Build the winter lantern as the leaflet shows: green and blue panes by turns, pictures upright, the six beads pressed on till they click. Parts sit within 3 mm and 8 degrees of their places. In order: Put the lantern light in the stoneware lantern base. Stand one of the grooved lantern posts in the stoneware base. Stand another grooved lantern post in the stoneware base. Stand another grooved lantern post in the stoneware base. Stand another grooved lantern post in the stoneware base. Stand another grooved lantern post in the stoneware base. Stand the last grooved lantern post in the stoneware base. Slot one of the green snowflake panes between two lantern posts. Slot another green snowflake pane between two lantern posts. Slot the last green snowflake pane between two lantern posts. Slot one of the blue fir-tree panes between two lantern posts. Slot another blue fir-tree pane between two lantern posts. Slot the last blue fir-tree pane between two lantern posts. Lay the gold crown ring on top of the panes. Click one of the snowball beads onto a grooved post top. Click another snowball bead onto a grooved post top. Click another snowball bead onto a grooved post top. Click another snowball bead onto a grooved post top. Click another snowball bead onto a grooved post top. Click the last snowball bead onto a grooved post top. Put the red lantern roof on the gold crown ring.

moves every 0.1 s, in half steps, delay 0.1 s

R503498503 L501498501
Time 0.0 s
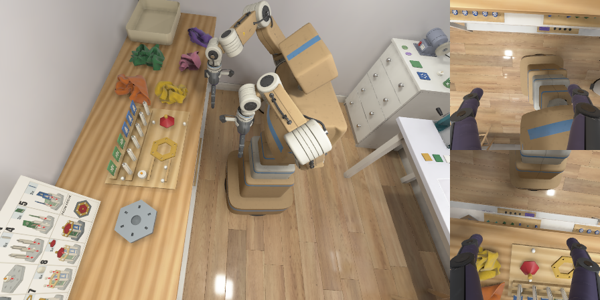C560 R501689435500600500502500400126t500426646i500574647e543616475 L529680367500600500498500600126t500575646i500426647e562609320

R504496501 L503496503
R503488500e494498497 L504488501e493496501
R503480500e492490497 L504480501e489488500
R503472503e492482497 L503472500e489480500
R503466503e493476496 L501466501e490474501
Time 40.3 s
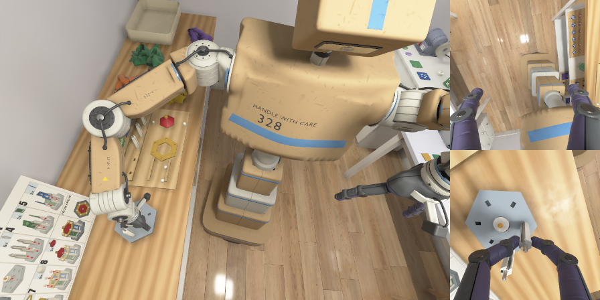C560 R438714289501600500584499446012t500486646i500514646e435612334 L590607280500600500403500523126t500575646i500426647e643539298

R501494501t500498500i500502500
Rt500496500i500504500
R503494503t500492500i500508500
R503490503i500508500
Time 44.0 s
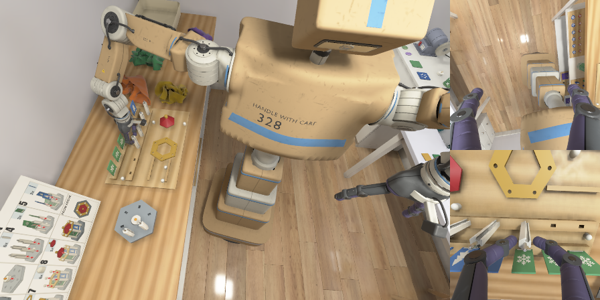C560 R412714384500600500493500400021t500481646i500519647e431599411 L590607280500600500403500523126t500575646i500426647e643540297

Rt500505500i500495500
Rt500502500i500498500
R501498501t500504498i500492497
Rt500510496i500484493
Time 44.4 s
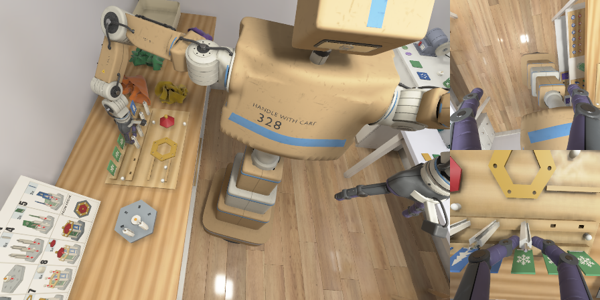C560 R412714384500600500493500400015t500484646i500516647e431599411 L590607280500600500403500523126t500575646i500426647e643540297

Rt500514494i500479490
R503494500
R503476500t500514494i500480491
R503458497500496500500
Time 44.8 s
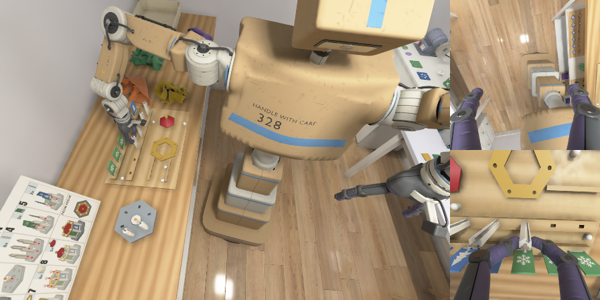C560 R411714384500600500493500400012t500485646i500514646e430599411 L590607280500600500403500523126t500575646i500426647e643540297

R503452475500482500500
R505458448500466500500
R505470417500446500500
R504484395503432500500
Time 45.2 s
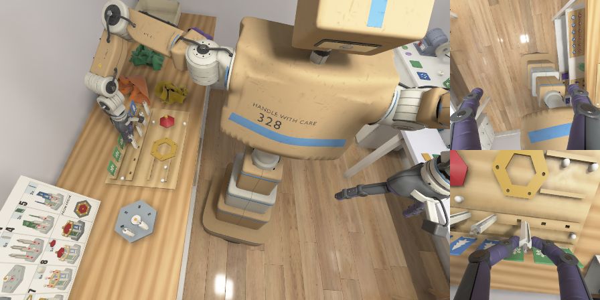C560 R412704376500600500512500401012t500486646i500515646e429596408 L590607280500600500403500523126t500575646i500426647e642540297

R504494387503426500500
R505498385500426500500
R507498384500426500500
R507498387500426500500
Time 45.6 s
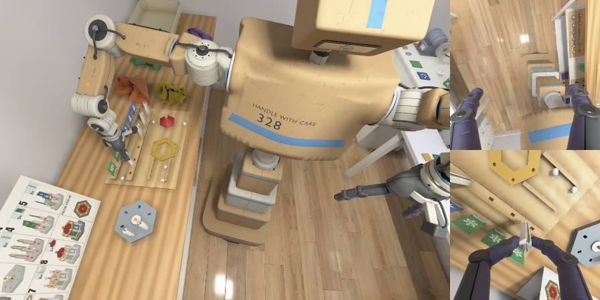C560 R412703350500600501563500422012t500486646i500515646e422600388 L590607280500600500403500523126t500575646i500426647e643540297

R505498385499424501500
R505500385499424501500e498514392
R505500388500428500500e508508388
R505498383499424501500e517508383
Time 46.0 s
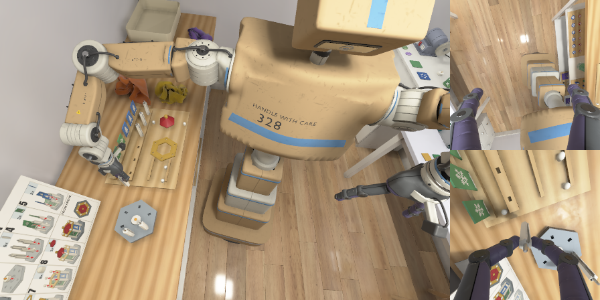C560 R413704328500600501593500462012t500486646i500515646e421603372 L590607280500600500403500523126t500575646i500426647e643539297

R505500385499424501500e528512383
R505500388499426501500e541512384
R505506405499438501500e548514392
R506514421499448501500
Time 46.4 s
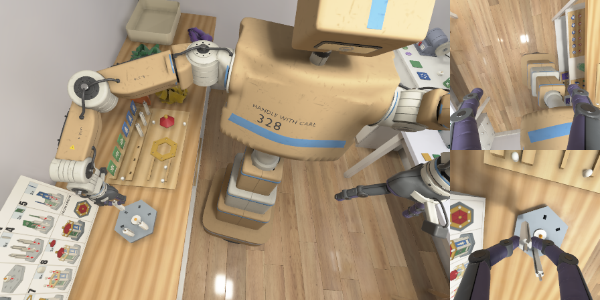C560 R413705303501600500598499518012t500486646i500515646e426605346 L590607280500600500403500523126t500575646i500426647e643539298

R505520453500468503500
R503522480500484503500
hold
R503502503
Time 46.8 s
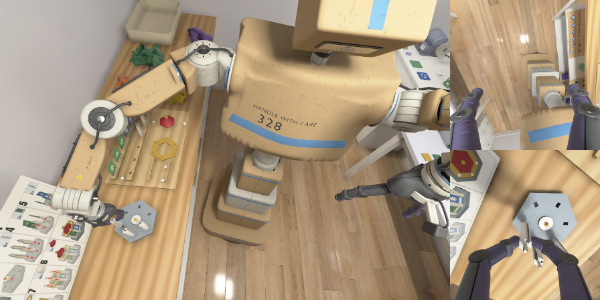C560 R413710290500600501589499545012t500486646i500515646e436610331 L590607280500600500403500523126t500575646i500426647e643539298

hold
hold
hold
R501496504497502500500
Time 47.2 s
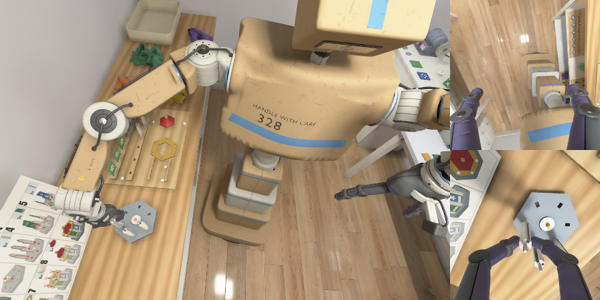C560 R413710290500600501589500545012t500486646i500515646e436610331 L590607280500600500403500523126t500575646i500426647e643539298

R500496506496502499500
R501500504
R503502503
R506504503
